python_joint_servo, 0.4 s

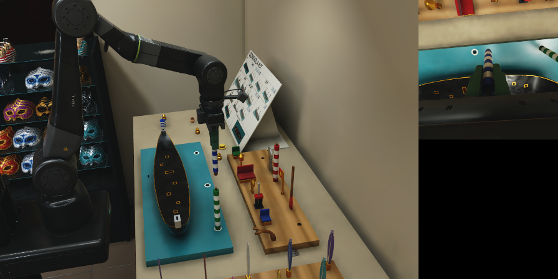R joints -9 25 87 0 68 10, 520 9 203, 0 -1 -100, -1 -100 1, 15. Torso joints 477. Base. Camera 353 -1007 805, 13 86 -50, 98 -18 -5
arm.servo_j([-0.164, 0.440, 1.512, -0.006, 1.187, 0.172])
arm.gripper.move(0.015)
torso.move(0.477)
base.move(0.000, 0.000, 0.000)

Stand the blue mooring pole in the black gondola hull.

arm.servo_j([-0.270, 0.467, 1.633, 0.000, 1.041, 0.276])
arm.gripper.move(0.000)
